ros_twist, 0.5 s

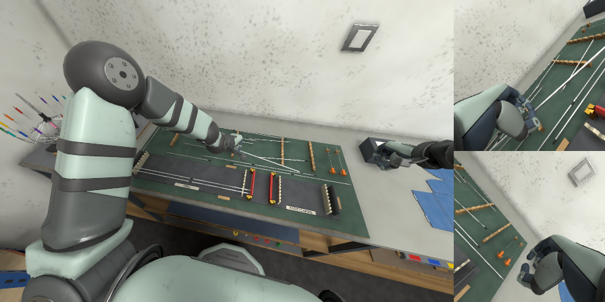R 489 -399 219, 1 1 -100, 100 0 1, 3, tips 15 28 90, 15 51 92, 5 37 62, -9 34 56. L 530 48 116, 10 -17 -98, -97 19 -13, 0, tips 15 -33 91, 16 -44 92, 5 -36 59, -8 -34 52. Base. Head 12 52. Camera 128 14 626, 60 13 -79, 21 -98 0

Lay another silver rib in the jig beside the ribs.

right_twist: {linear: {x: 0.000, y: 0.000, z: 0.000}, angular: {x: 0.00, y: 0.00, z: 0.00}}
right_gripper: {position: 0.003}
right_thumb: {thumb_x: 0.000, thumb_y: 0.000, thumb_z: 0.000}
right_index: {index_x: 0.000, index_y: 0.000, index_z: 0.000}
right_middle: {middle_x: 0.000, middle_y: 0.000, middle_z: 0.000}
right_ring: {ring_x: 0.000, ring_y: 0.000, ring_z: 0.000}
left_twist: {linear: {x: -0.049, y: 0.076, z: 0.000}, angular: {x: -0.02, y: 0.01, z: -1.09}}
left_gripper: {position: 0.001}
left_thumb: {thumb_x: 0.000, thumb_y: 0.000, thumb_z: 0.000}
left_index: {index_x: 0.000, index_y: 0.000, index_z: 0.000}
left_middle: {middle_x: 0.000, middle_y: 0.000, middle_z: 0.000}
left_ring: {ring_x: 0.000, ring_y: 0.000, ring_z: 0.000}
cmd_vel: {linear: {x: 0.000, y: 0.000}, angular: {z: 0.000}}
head: {pan: 0.00, tilt: 0.00}
